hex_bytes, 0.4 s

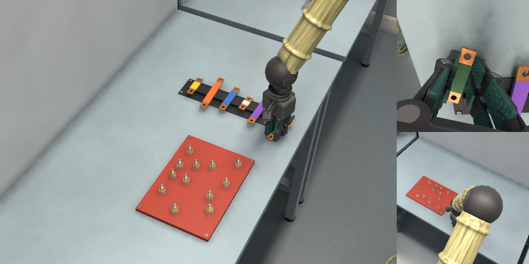R 265 1267 1243, 7 100 5, -66 1 75, 21. Base. Camera 1289, 2 72 70, 100 -3 0

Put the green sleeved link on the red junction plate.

7FE7FB760800800800E54800800800
